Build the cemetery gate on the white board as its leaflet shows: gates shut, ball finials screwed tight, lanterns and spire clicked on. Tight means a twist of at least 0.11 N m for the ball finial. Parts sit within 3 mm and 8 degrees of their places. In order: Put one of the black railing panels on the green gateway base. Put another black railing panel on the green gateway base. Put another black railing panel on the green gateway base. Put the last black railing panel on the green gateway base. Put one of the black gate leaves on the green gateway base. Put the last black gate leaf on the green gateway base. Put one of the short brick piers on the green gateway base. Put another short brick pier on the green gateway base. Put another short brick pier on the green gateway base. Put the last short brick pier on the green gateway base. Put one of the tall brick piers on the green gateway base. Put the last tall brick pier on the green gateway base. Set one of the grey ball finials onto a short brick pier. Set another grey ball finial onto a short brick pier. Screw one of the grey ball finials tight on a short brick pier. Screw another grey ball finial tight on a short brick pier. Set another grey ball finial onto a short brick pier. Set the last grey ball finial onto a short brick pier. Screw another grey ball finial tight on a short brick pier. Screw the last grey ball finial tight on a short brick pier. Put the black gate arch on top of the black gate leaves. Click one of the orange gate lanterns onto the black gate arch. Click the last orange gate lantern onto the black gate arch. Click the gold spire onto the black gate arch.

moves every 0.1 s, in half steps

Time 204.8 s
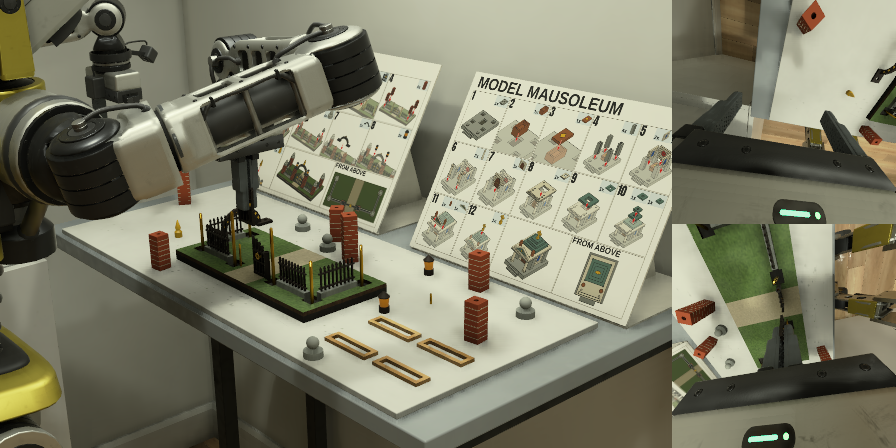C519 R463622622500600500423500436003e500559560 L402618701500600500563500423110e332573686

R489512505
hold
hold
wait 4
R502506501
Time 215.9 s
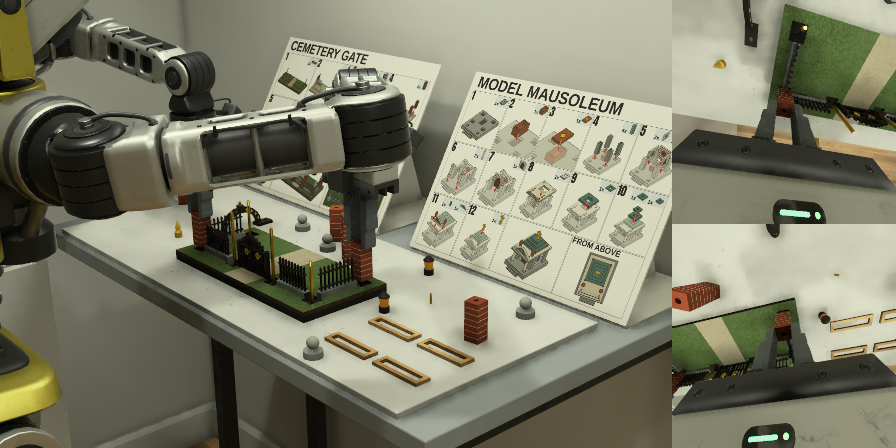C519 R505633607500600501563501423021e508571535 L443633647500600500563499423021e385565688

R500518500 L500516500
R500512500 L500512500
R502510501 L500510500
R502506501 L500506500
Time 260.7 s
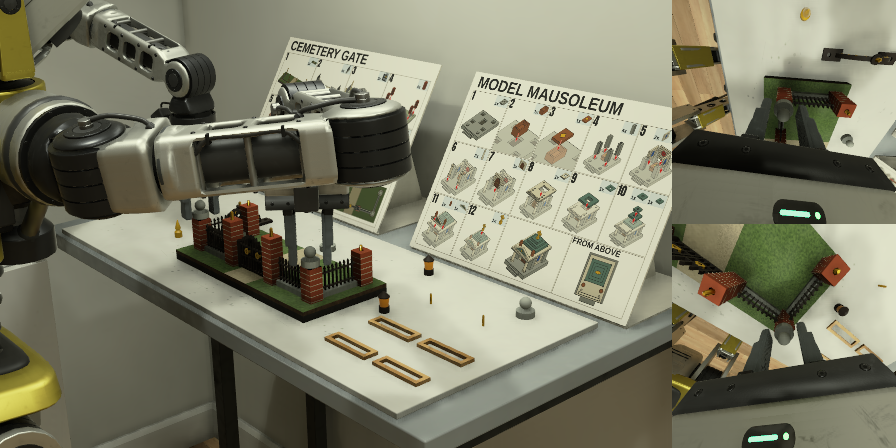C519 R487633592500600500600500506035e507572523 L443633647500600500582500557035e386557686

R500500500500474500500 L500500500500474500500
hold
hold
R500502500500550500465 L500502500500550500465e500500500
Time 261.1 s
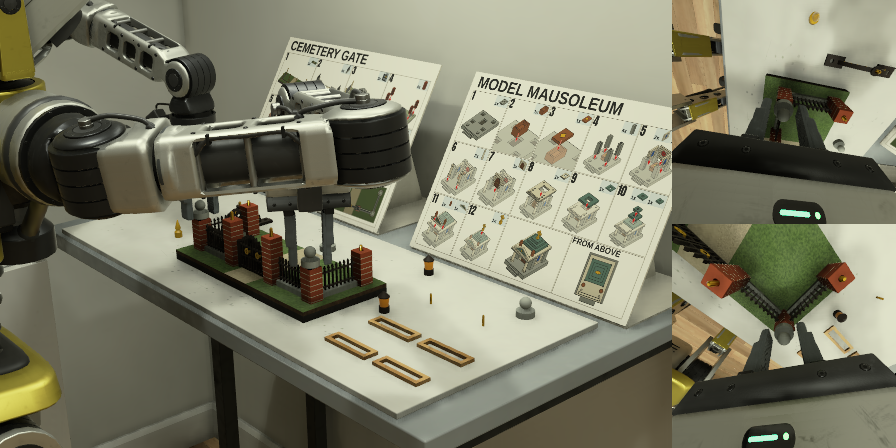C519 R487633593500600500600500507035e507572523 L443633647500600500582500558035e386557686

R500504500500600500500 L500504500500600500500
R500502500500620500500 L500502500500620500500
R500502500500620500500e499492502 L500502500500620500500e499512504
R500502500500620500500 L500502500500620500500
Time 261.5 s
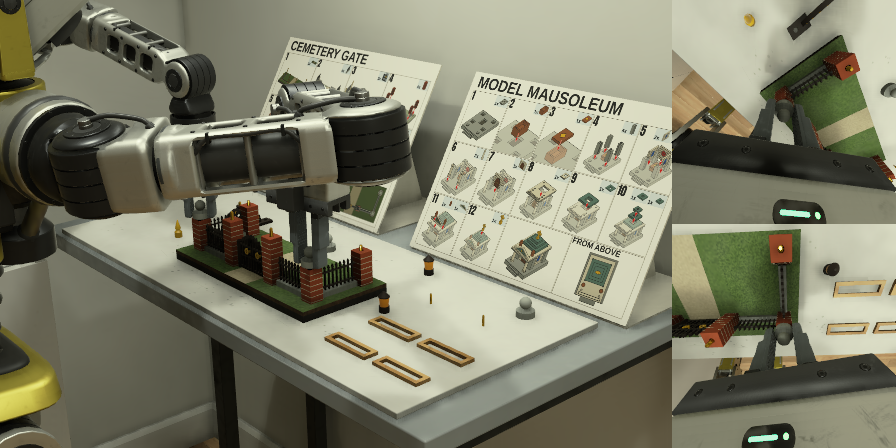C519 R488633593500600500569500428024e507572523 L443633647500600500597500474025e386559687

R500502500500620500500 L500502500500620500500
R500502500500622500500 L498502499500620500500e498510503
R500502500500622500500 L498502499500620500500
R500502500500620500500e499492502 L497502501500620500500
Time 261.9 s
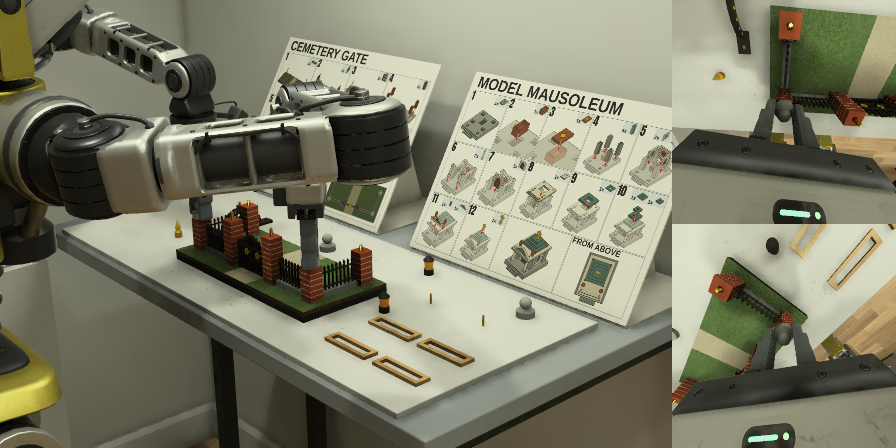C519 R488633592500600500487500401024e507571523 L443633647500600500540500409025e386562687

R500502500500620500500 L497502501502622501500
R500502500500620500500 L497502501502622501500e502508501
R500502500500620500500 L497502501501620503500
R500502500500622500500 L499502502501620503500
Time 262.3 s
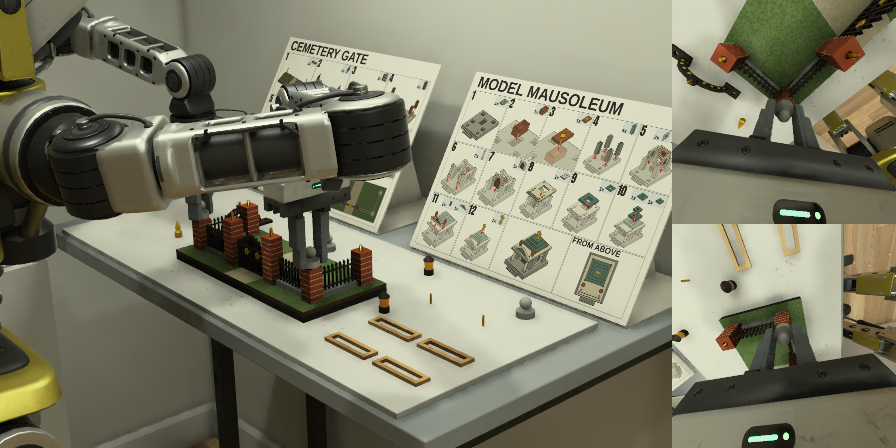C519 R488633592500600500415500448024e507570524 L443633647500600500454500411025e386564688

R500502500500622500500e500494500 L499502502502620501500e499506502
R500502500500620500500 L499502502500620500500
R500502500500620500500 L498502503502620501500
R500502500500622500500 L498502503502620501500e499506502
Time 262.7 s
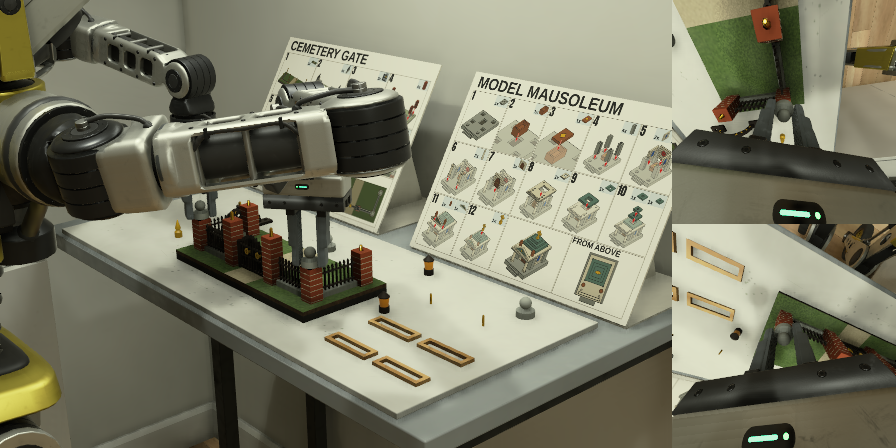C519 R488633592500600500403500524024e507569524 L443633647500600500405500470025e386566688

R500502500500622500500 L499502502500620500500
R500502500500620500500e499492502 L499502502500620500500
R500502500500620500500 L501500503502620501500
R500502500500620500500 L501500503500620500500e500502500
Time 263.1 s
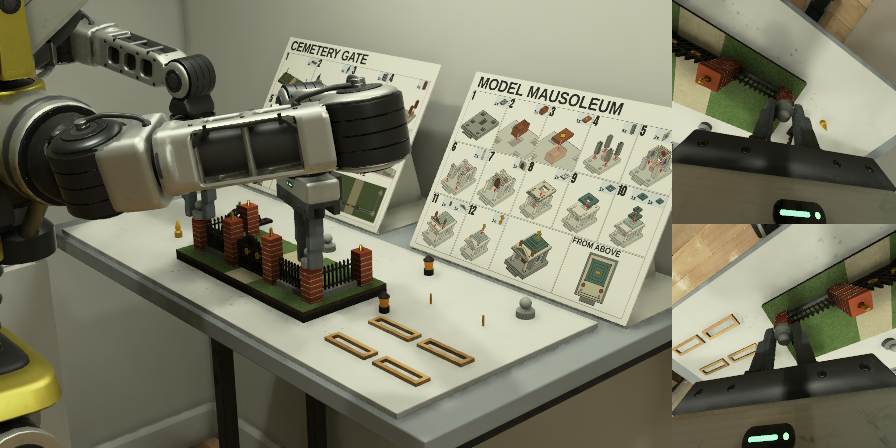C519 R487633592500600500469500595024e507568524 L443633647500600500424500564025e386568689

R500502500500620500500 L501500503500620500500
R500502500500622500500e499494502 L501500503500622500500
R500502500500622500500 L501500503500622500500
R500502500500620500500 L501500503500620500500
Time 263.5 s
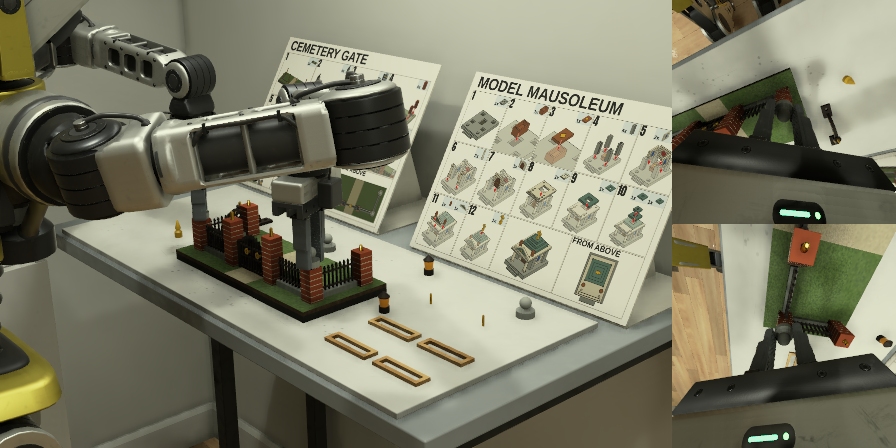C519 R487633593500600500555500584024e507567524 L443633647500600500503500600025e386569689

R500502500500612500500e498492499 L502500501500612500500e499500502
R500500500500570500500 L502500501500570500500
R500500500500526500500 L502500501500526500500
hold
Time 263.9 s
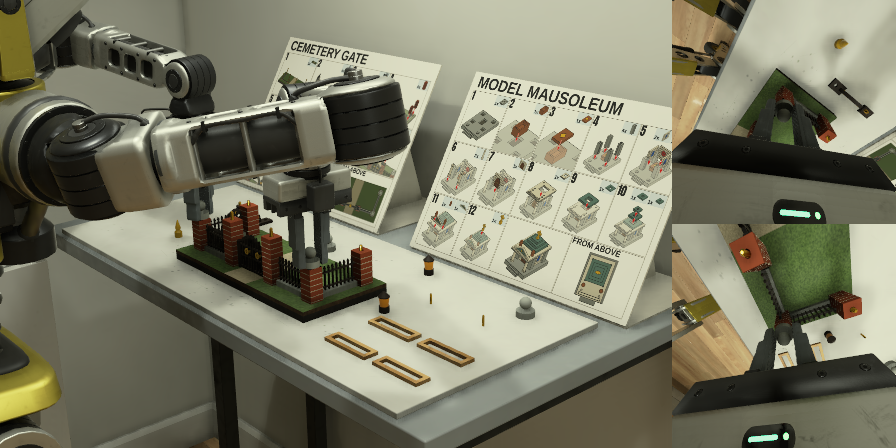C519 R487633593500600500585500553024e506566524 L443633647500600500545500590025e386569689

hold
R500500500500450500511 L500500500500448500510
R500500500500400500500 L500498500501398498500
R500498500501380498500 L500498500500380500500e497492501
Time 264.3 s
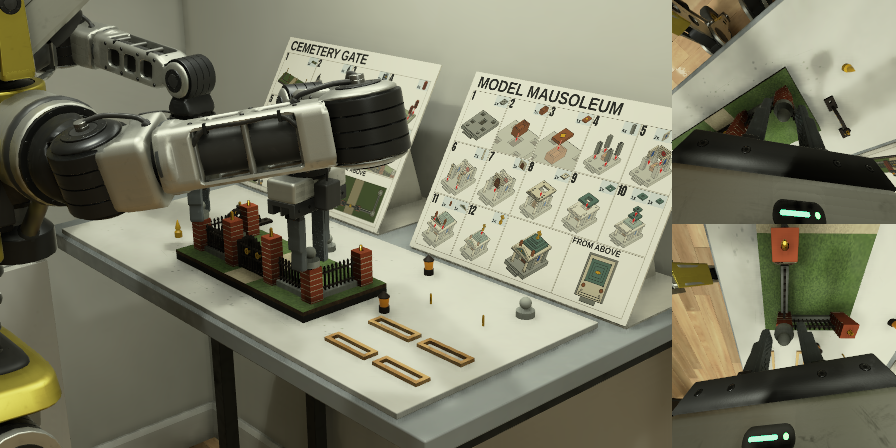C519 R487633593500600500561500580035e506567524 L443633647500600500510500600035e386569689

R500498500501380498500 L500500500500380500500
R500500500500380500500e500502500 L500500500500380500500
R500502500500380500500 L500500500500380500500e502490497
R500500500500378500500 L500500500500380500500
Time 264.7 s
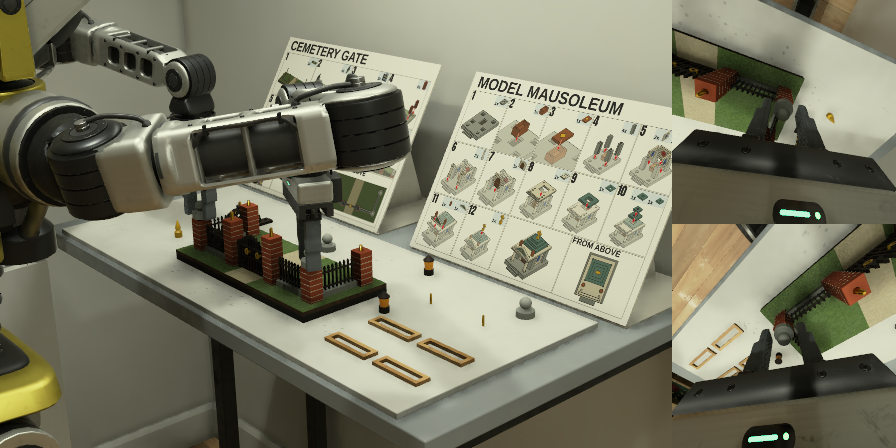C519 R487633593500600500476500597035e507568524 L443633647500600500428500570035e385567689

R500500500500378500500 L500500500500380500500
R502500501500380500500 L500500500500380500500e501492498
R502500501500380500500 L500500500500380500500
R501500498500380500500e499498502 L500500500500380500500
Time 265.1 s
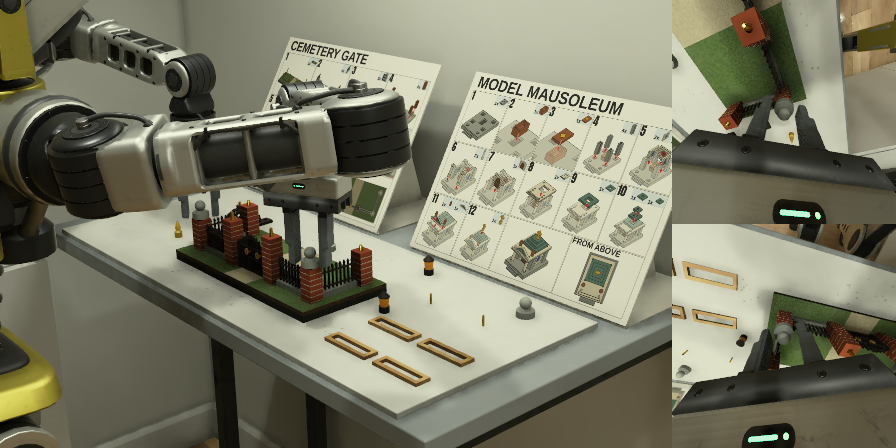C519 R488633593500600500405500531035e507569524 L443633647500600500403500477035e385566689

R499500497500380500500 L500502500500380500500e502490497
R500500500500380500500 L500500500500380500500
R500500500500378500500 L501498498500380500500
R500500500500378500500 L500500500500380500500e503488495
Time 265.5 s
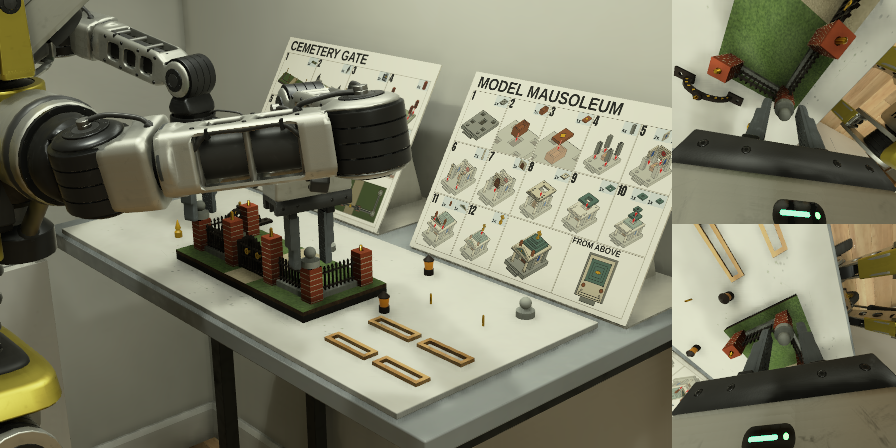C519 R488633592500600500417500445035e507570523 L443633647500600500457500410035e386564688

R500500500500380500500 L500500500500380500500
R500500500500380500500 L500500500500380500500
R500500500500380500500e500500500 L500500500500380500500e502490497
R500500500500380500500 L500500500500378500500
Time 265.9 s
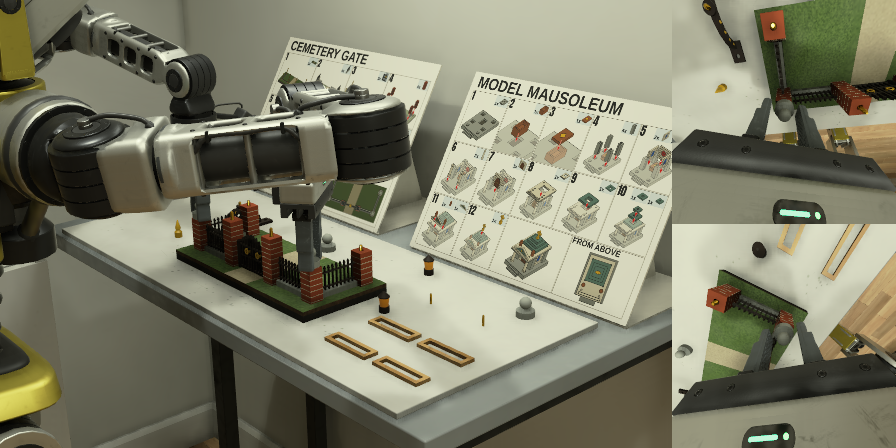C519 R488633592500600500491500400035e507571523 L443633647500600500543500410035e386562687

R500500500500380500500 L500500500500378500500
R500500500500378500500 L500500500500380500500e501486496
R500500500500378500500e499496502 L500500500500380500500
R500500500498380499500 L500500500501380498500
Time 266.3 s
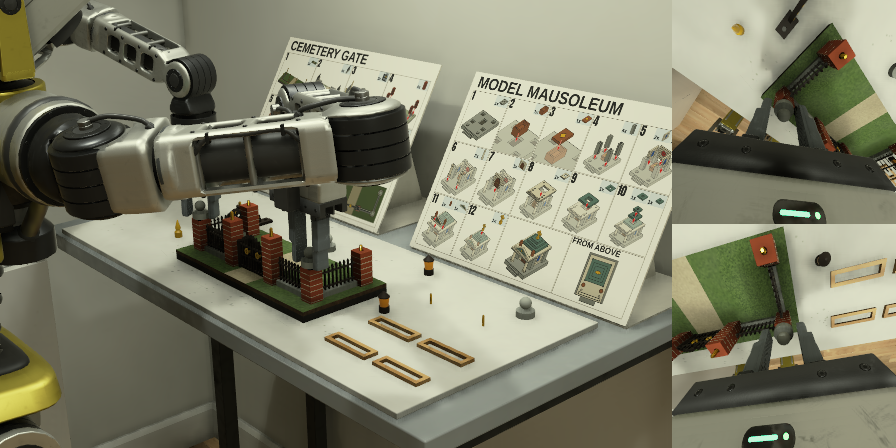C519 R487633592500600500572500431035e507571523 L443633647500600500598500478035e386559687

R500500500498380499500 L498500499500380500500
R500500500500380500500 L500500500500380500500e501486496
R500500500500388500500 L500500500500388500500
R500500500500428500500 L500500500501430498500
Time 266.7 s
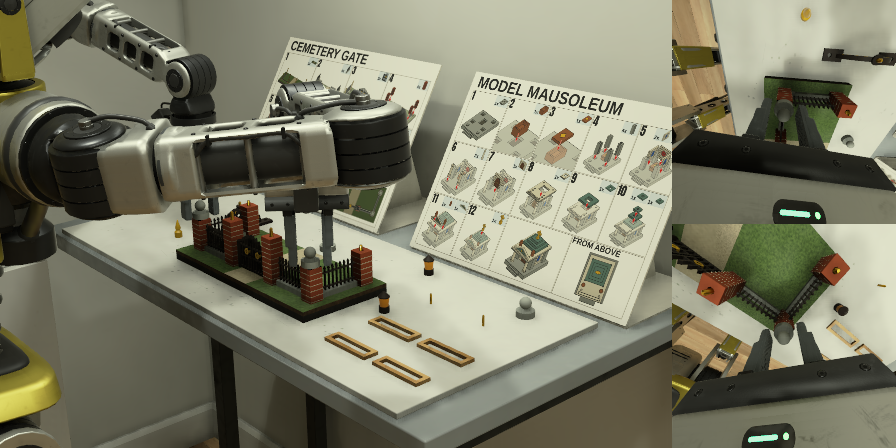C519 R488633592500600500600500507035e507572523 L443633647500600500582500557035e387557686

L500500500500474500500
L500500500500496500500
hold
R500500500500508500465 L500500500500508500465
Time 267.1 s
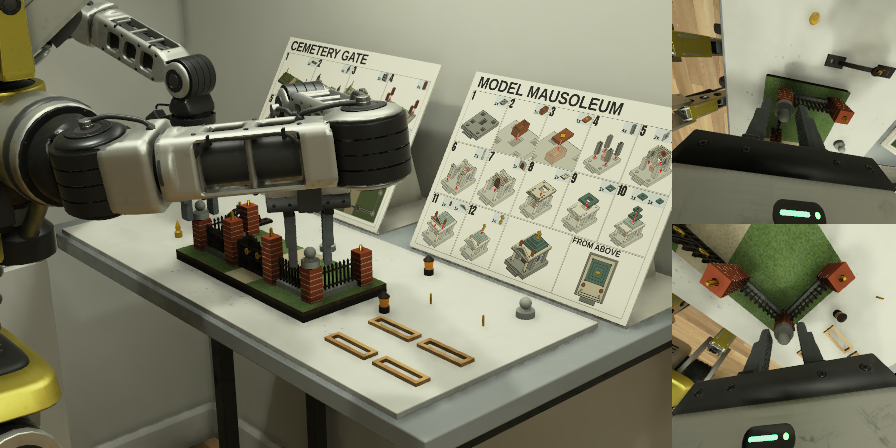C519 R488633592500600500599500511032e507573523 L443633647500600500580500560035e387557686

R500502500500550500500 L500500500500550500500
R500504500500594500500e499494502 L500502500500594500500e499508504
R500504500500616500500 L500502500500616500500
R500504500500622500500 L500502500500620500500
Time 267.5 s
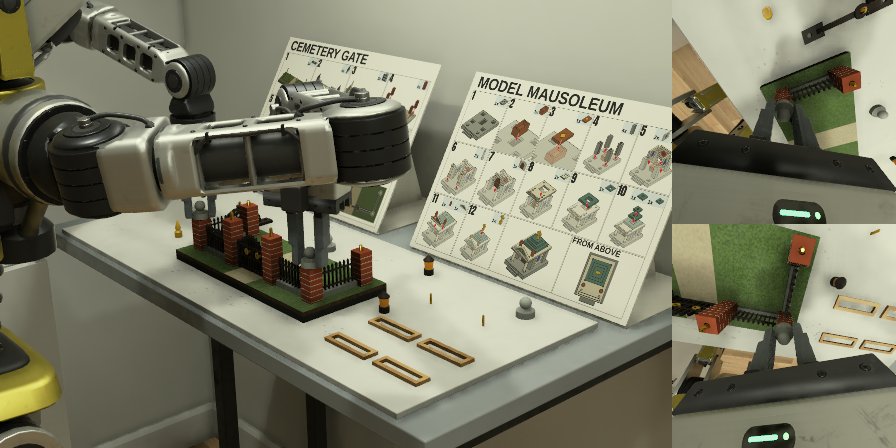C519 R487633592500600500590500455025e507572523 L443633647500600501600500508025e386558686

R500504500500622500500 L500502500499622502500e497512505
R500504500500620500500e499492502 L500502500499622502500
R500504500500620500500 L500502500500620500500
R500504500500622500500 L499502502500620500500e502510501
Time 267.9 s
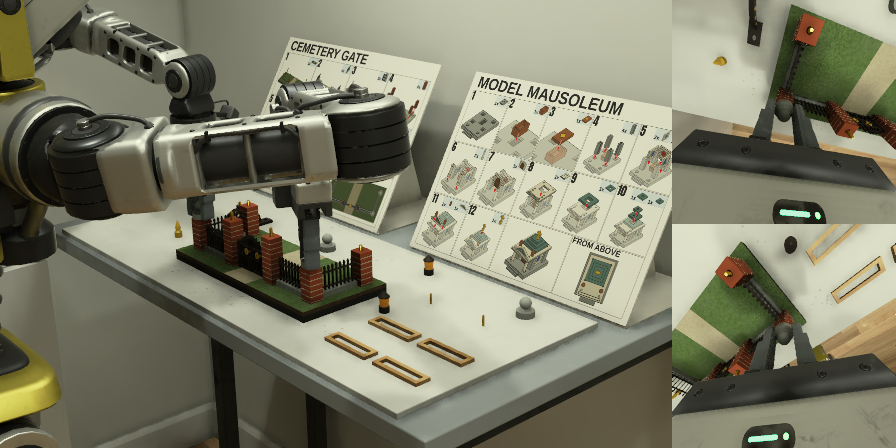C519 R487633592500600500510500400025e507571524 L443633647500600500559500420025e386561687

R500504500500622500500 L499502502500620500500
R500504500500620500500 L499502502502620501500
R500504500500620500500 L499502502502620501500e501512503
R500504500500620500500 L499502502502620501500
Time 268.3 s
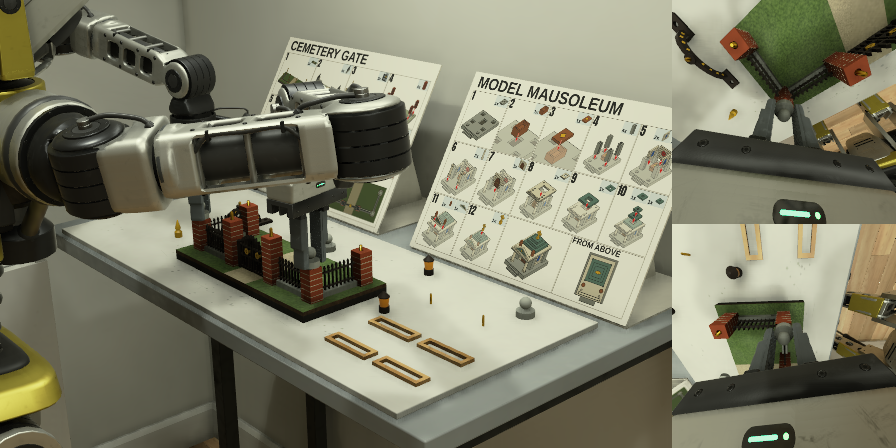C519 R487633593500600500428500430025e507571524 L443633647500600500475500403025e386564688

R500504500501622498500e498494499 L499502502502620501500e502506501
R500504500501622498500 L499502502502620501500
R500502500500620500500 L499502502502620501500
R500502500500620500500e498494499 L499502502502620501500e502504501
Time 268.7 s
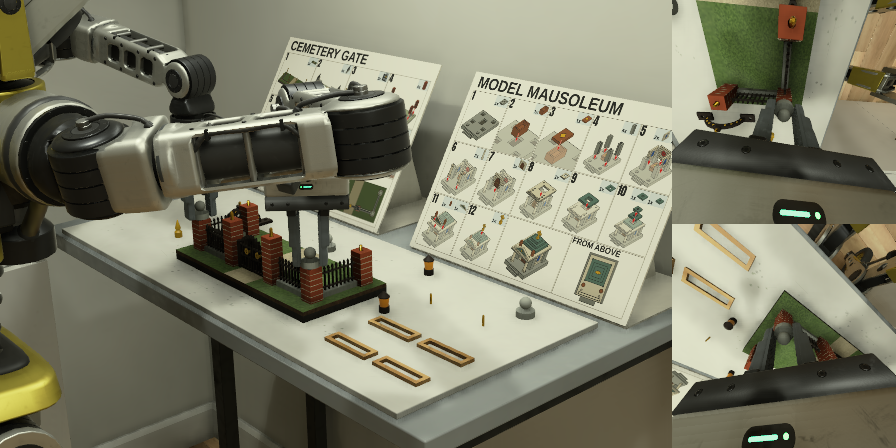C519 R488633593500600500401500512025e507570524 L443633647500600500409500459025e386566688

R500502500500620500500 L499502502502622501500
R500502500500620500500 L499502502500622500500
R500502500500622500500 L501502503500620500500e499506502
R500502500500622500500 L501502503500620500500
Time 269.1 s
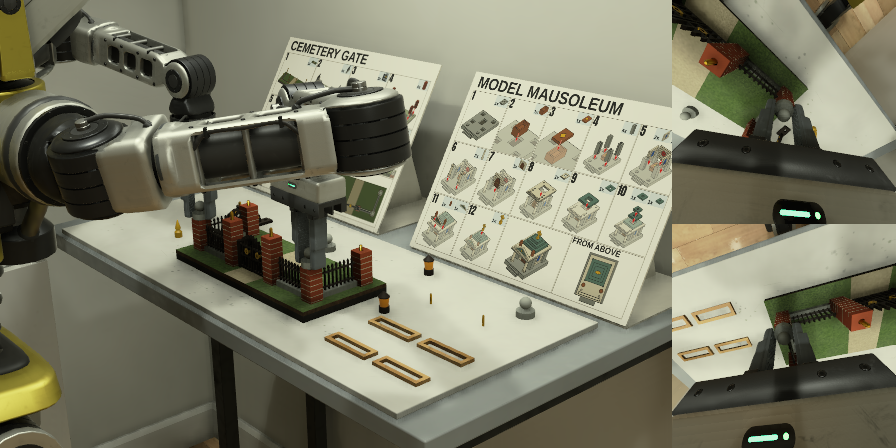C519 R488633593500600500448500585025e507569524 L443633647500600500411500546025e386567689

R500502500500620500500e499492502 L501502503500620500500
R500502500500620500500 L501502503500620500500
R500502500500620500500 L501502503500620500500e500504500
R500502500500620500500 L501502503500620500500
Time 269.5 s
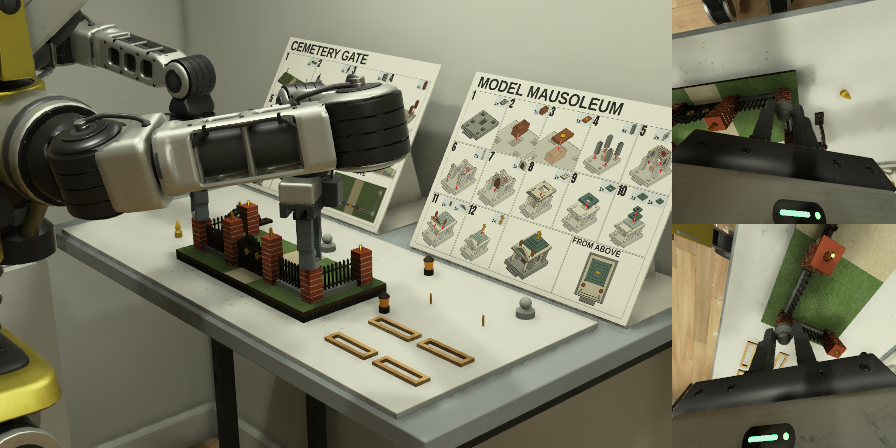C519 R488633592500600500534500594025e507568524 L443633647500600500480500598025e386568689

R500502500500620500500e499492502 L501502503500620500500
R500502500500614500500 L502502501500612500500
R500502500500572500500 L502502501500572500500
R500502500500526500500
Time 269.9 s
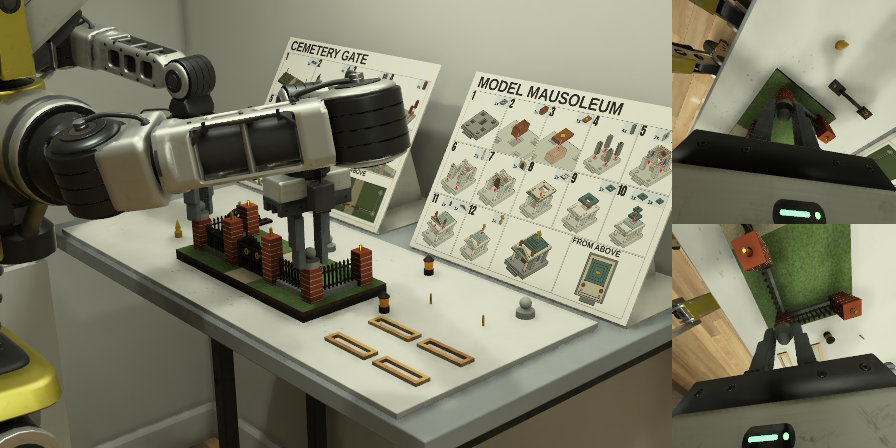C519 R488633592500600500584500554025e506567524 L443633647500600500544500590025e386570689

hold
hold
R500502500500454500510 L502500501500452500510e501492498
R500500500500408500500 L502500501500406500500
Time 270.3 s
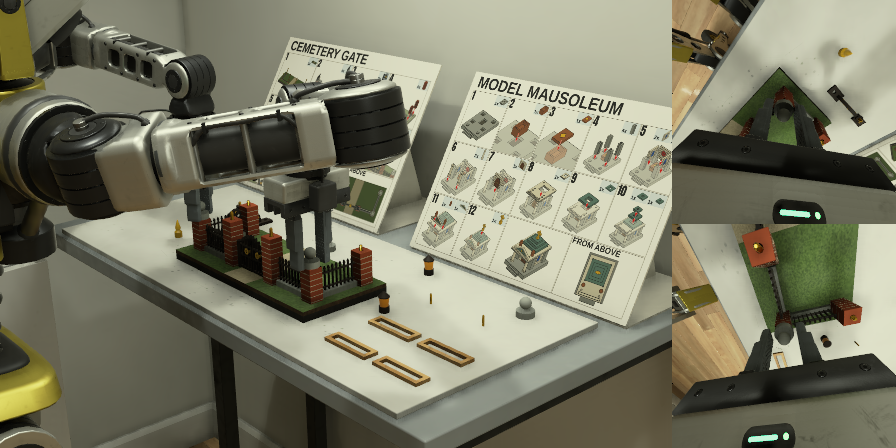C519 R487633592500600500577500563033e506567524 L443633647500600500532500595030e386569689

R500500500500388500500 L500500500500386500500
R500498500500388500500 L498500499500386500500e502490497
R500500500500390500500e500498500 L500498500500386500500
R500500500500390500500 L500498500501386498500
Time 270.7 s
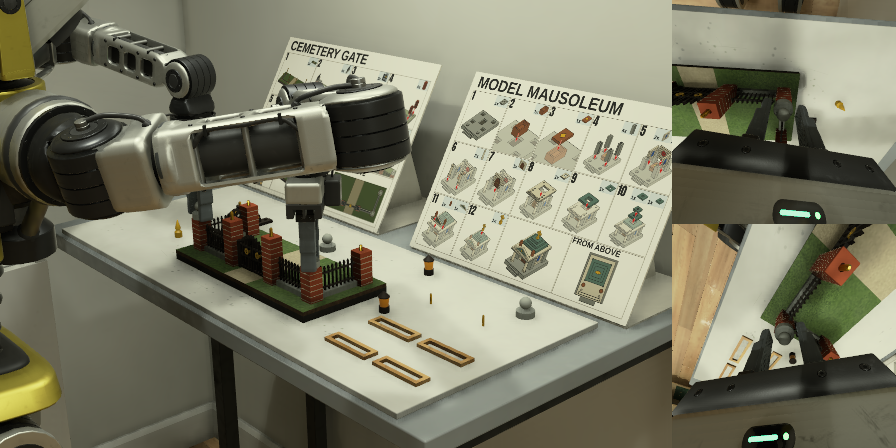C519 R488633592500600500496500600035e507568524 L443633647500600500441500581035e386567689

R500500500500390500500 L500500500501386498500
R500500500500390500500 L500502500500386500500
R500500500500390500500 L500500500500386500500e502492497
R500500500500390500500e500500500 L500500500500386500500
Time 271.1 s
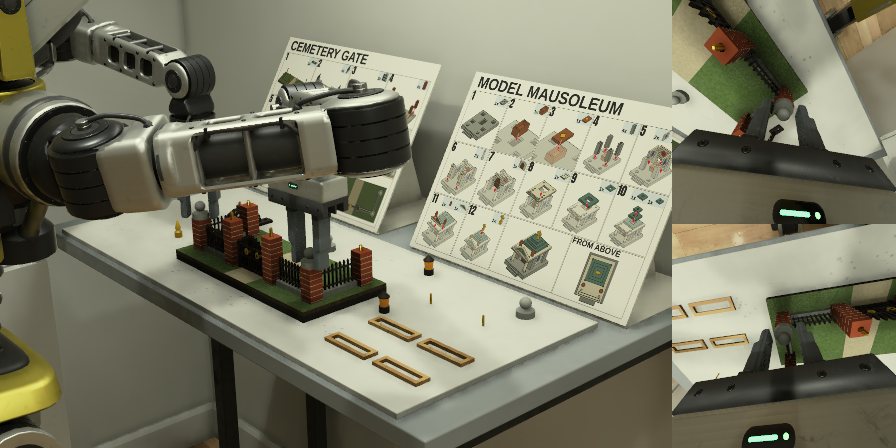C519 R487633592500600500424500565035e507569524 L443633647500600501400500510035e386567689

R500500500500390500500 L500500500500388500500
R500500500500390500500 L500500500500388500500
R500502500500390500500 L500500500500386500500e502492497
R500500500500390500500 L500500500500386500500
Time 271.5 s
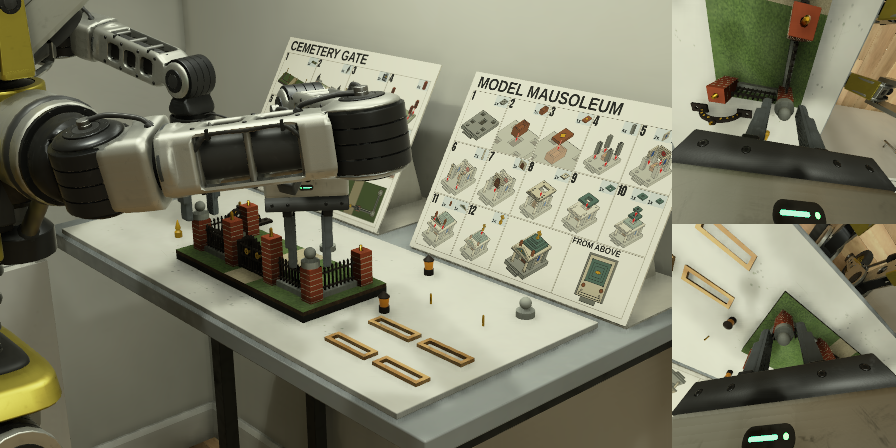C519 R487633592500600500400500499035e507570524 L443633647500600501420500440035e386565688

R500498500500390500500e499496502 L501500498500386500500
R502500501500390500500 L500500500500386500500e498488499
R502500501500390500500 L500500500500386500500
R500500500500390500500 L500500500500386500500
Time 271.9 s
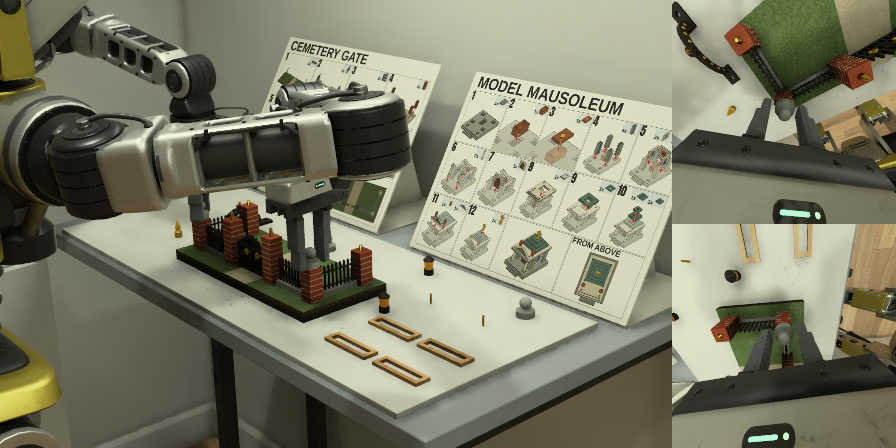C519 R488633592501600500440500420035e507570524 L443633647500600500502500400035e386563688

R500500500500390500500 L500500500500386500500e499488497
R500500500499398502500 L500500500501394498500
R500500500499436502500 L500500500501434498500
R500500500500476500500 L500500500500476500500
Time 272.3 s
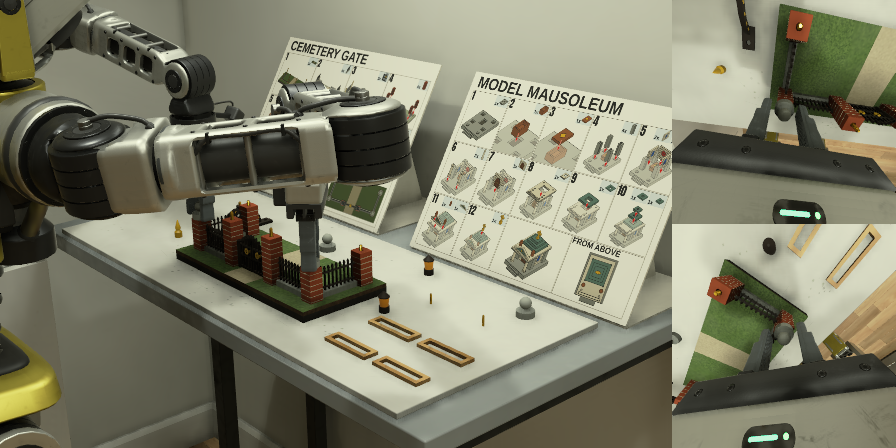C519 R488633593500600500495500400035e507572523 L443633647500600501559501419035e386561687

hold
hold
R500502500500548500465 L500502500500544500465
R500504500500594500500e499494502 L500504500500586500500e501510503
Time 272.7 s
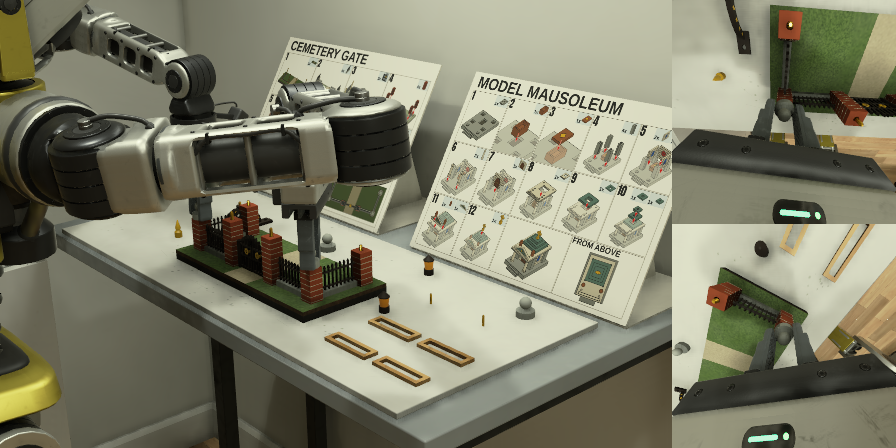C519 R488633593500600500473500404025e507572523 L443633647500600501541500409025e386562687

R500504500500614500500 L500504500500602500500
R500504500500616500500 L499504502499604502500e499506502
R500504500500616500500 L499504502499606502500
R500504500500614500500e499492502 L499504502500606500500
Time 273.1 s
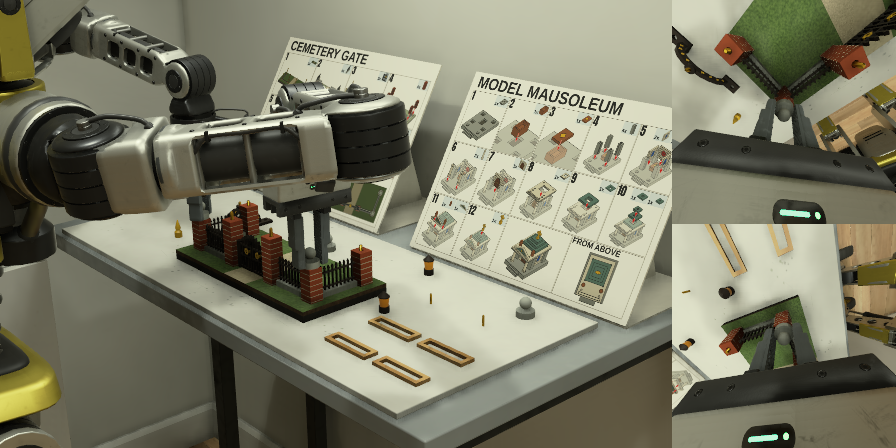C519 R487633592500600500410500457025e507571524 L443633647500600500466500406024e386563688

R500504500500614500500 L499504502500604500500
R500504500500616500500 L499504502502604501500
R500504500500616500500 L499504502502604501500e503502499
R500504500500616500500 L499504502502604501500
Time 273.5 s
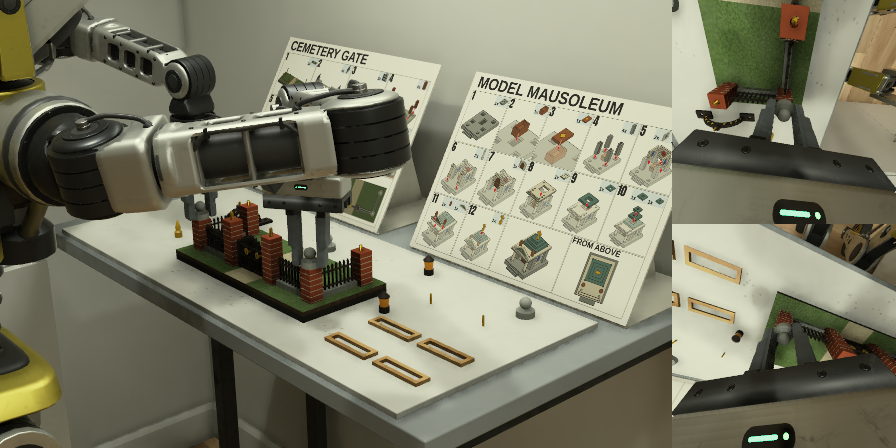C519 R487633592500600500404500529025e507570524 L443633647500600500415500448024e386565688

R500504500500616500500 L499504502500604500500
R500504500500610500500e499494502 L499504502500604500500
R500504500500586500500 L499504502502606501500
R500504500500562500500 L499504502502602501500e499502502
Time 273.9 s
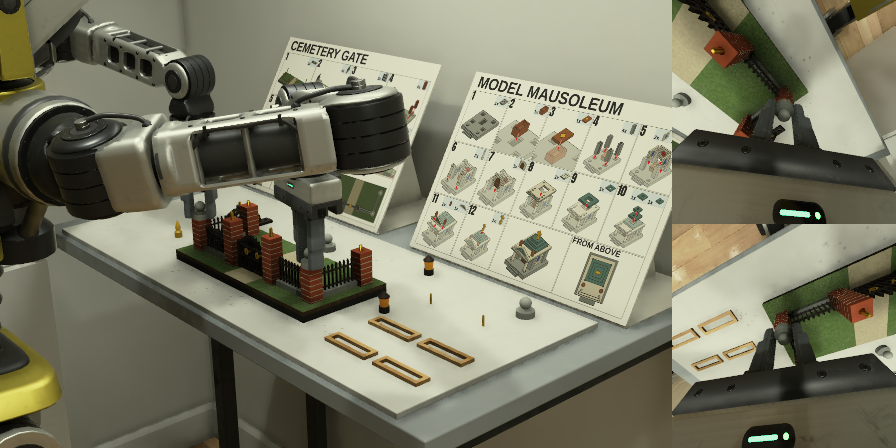C519 R487633593500600500451500587025e507569524 L443633647500600500403500522024e386567689

R500504500500550500500 L499504502500580500500
R500504500500548500500 L499504502500560500500
R500504500500548500500 L499504502502550501500
R500504500500550500500 L499504502502548501500
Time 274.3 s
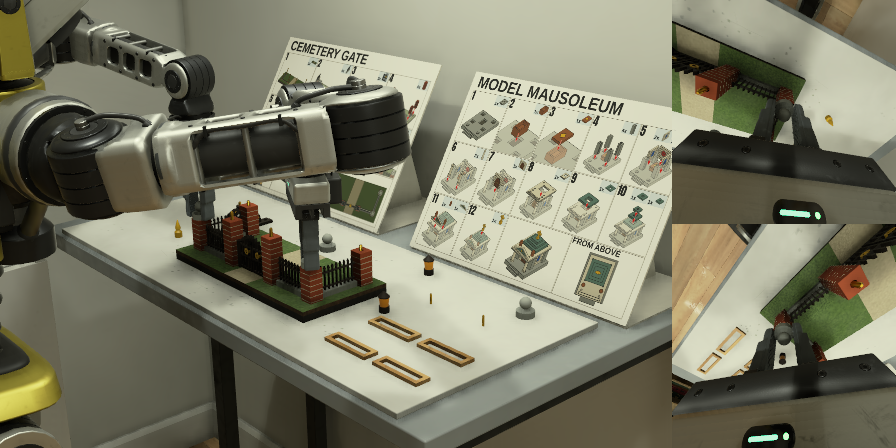C519 R487633593500600500489500599025e507569524 L443633647501600500428500569024e385567689

R500504500500550500500 L499504502502548501500
R500504500500546500500 L499504502502548501500
R500504500500530500500 L499504502502548501500
L499504502502544501500e504500498
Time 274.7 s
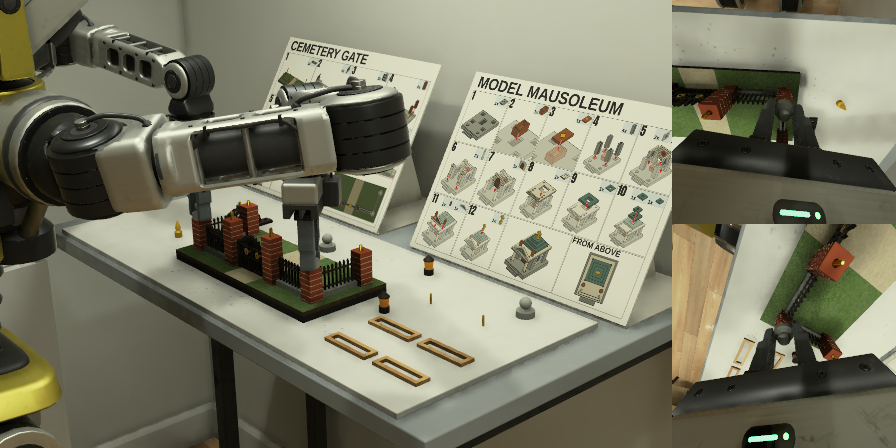C519 R487633593500600500514500599025e507569524 L443633647501600500455500589024e385569689

L499504502502530501500
hold
hold
R500504500500502500511 L500504500502502501512
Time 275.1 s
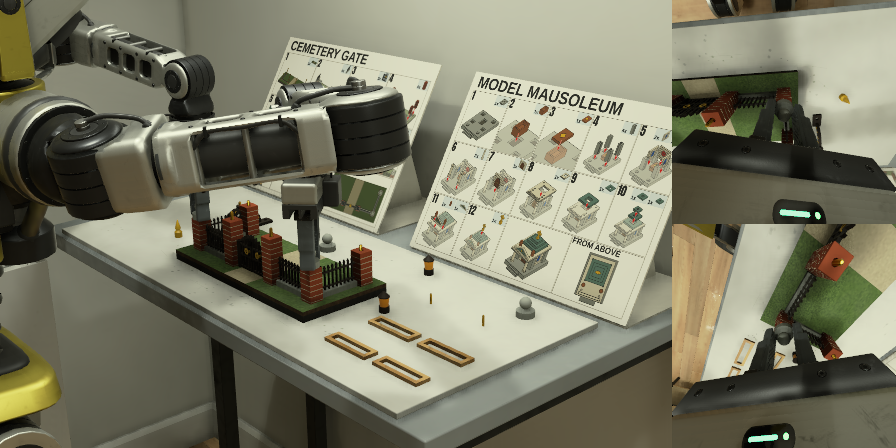C519 R487633593500600500514500599027e507569524 L443633647500600500463500593024e385568689

hold
L502502501500502500500
hold
hold
hold
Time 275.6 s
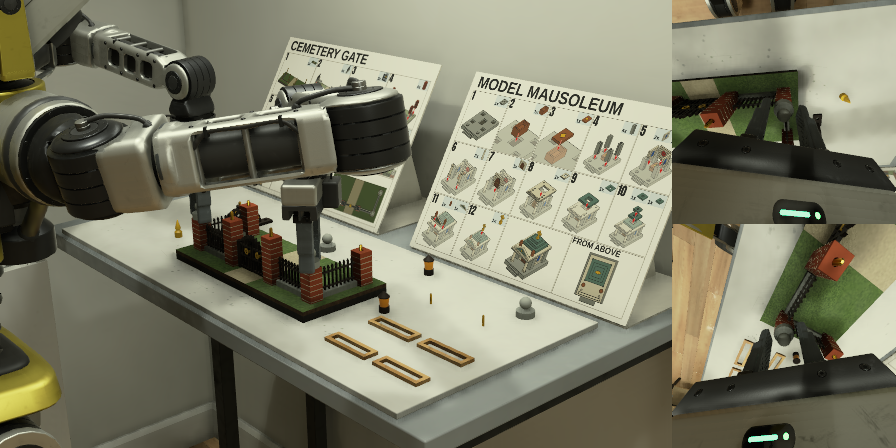C519 R487634593500600500515500599036e507569524 L443634647500600500463500593036e386568689

R500486500500500500506 L500488500
R500472500 L499472502
R501458503500498500500e496476499 L497454505
R502452508500492500500 L493442510500498500500
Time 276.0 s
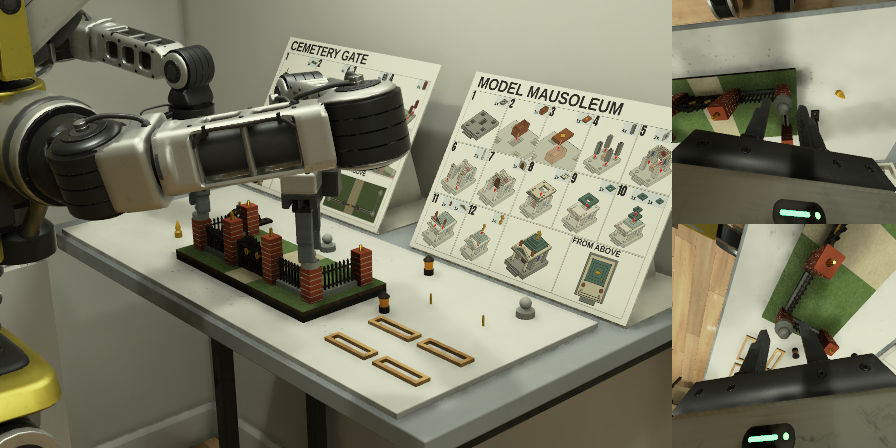C519 R487628593500600500515500599042e506566523 L443628647500600500464500593036e384566689

R503458524500478500500 L479444527499494502500
R504470539500464500500 L466452547499490502500e443482509
R503480553499450502500 L451464568500486500500e419490512
R503490556500438500500 L439472582502482501500e407504511
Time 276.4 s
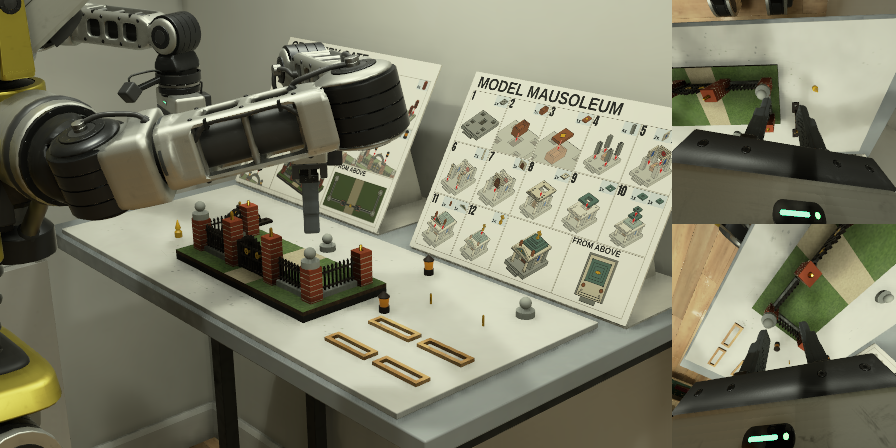C519 R488621600500600500489500599042e506563530 L436618657500600500457500590036e372562691

R503496556500432500500 L433480587500478500500e402512505
R504500554500430500500 L433486590500476500500e403514499
R504502551500428500500 L432494592500474500500
R504502551503428499500 L432496592501474503500
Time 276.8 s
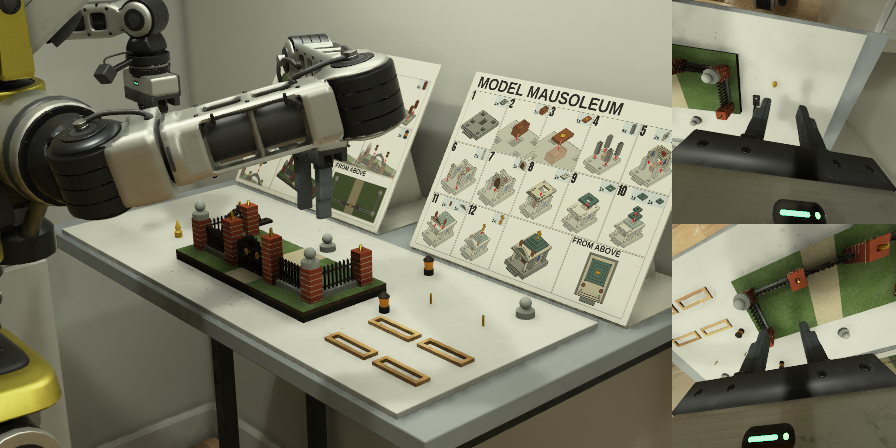C519 R489621612500600499441500581042e506564542 L422614676501600500442501581036e351566691

R505502549503428499500 L433498590501476503500
R506504548500428500500 L434502588502478501500
R503504548500428500500 L439508582502482501500
R503506548500428500500 L448512569500486500500
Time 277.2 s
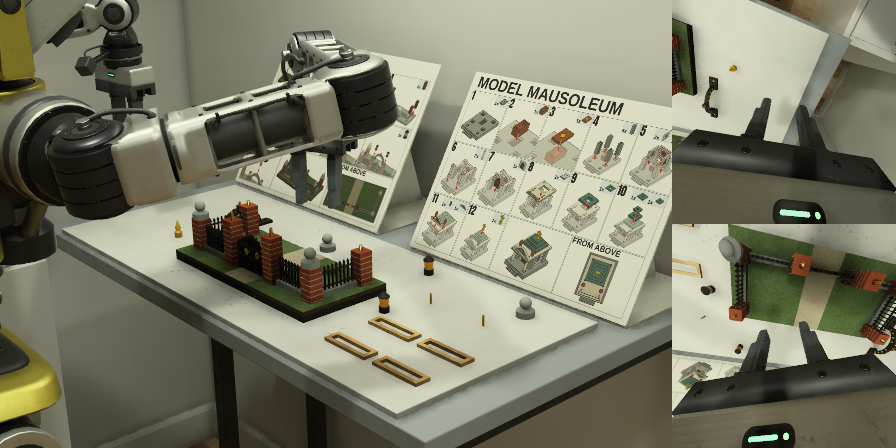C519 R490621621499600500411500545042e504566552 L409614693500600500430500572036e337572688

R504508547501428498500 L467516545500490500500
R505510549503428499500 L482516522
R505512549502428501500 L494512508
R504514551500430500500
